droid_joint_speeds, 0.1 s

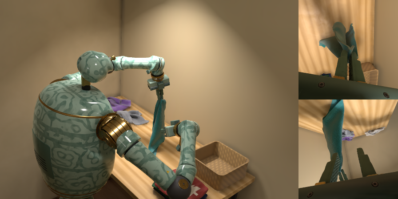R joints 32 59 -19 126 123 -72 -14, 423 -165 253, 22 84 -50, -97 25 0, 36. L joints 110 14 -84 80 127 -117 -6, 556 40 319, 23 0 -97, 91 -35 22, 6. Torso joints 318. Base. Camera -548 -1109 1041, 60 68 -42, 76 -64 6

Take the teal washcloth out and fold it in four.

[0.00, 0.00, 0.00, 0.01, 0.00, 0.00, 0.00, 0.67, 0.36, 0.10, -0.02, 0.05, 0.22, -0.06, 0.41, 0.94, 0.000, 0.000, 0.000, 0.00]
